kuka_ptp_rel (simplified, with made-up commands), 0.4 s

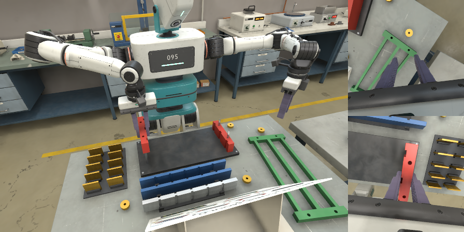R joints 127 45 -120 125 -70 74 71, 353 -180 964, -1 0 -100, 0 -100 0, 26. L joints 110 76 -100 105 97 -98 65, 409 410 981, -1 0 -100, -59 81 0, 46. Torso joints 343. Base. Camera 951 -176 1464, -79 17 -59, 24 97 -4

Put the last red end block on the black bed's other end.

R: PTP_REL {A1 -0.67, A2 0.14, A3 -0.49, A4 0.15, A5 -0.97, A6 -0.56, A7 0.08}
R: GRIP(0.0)
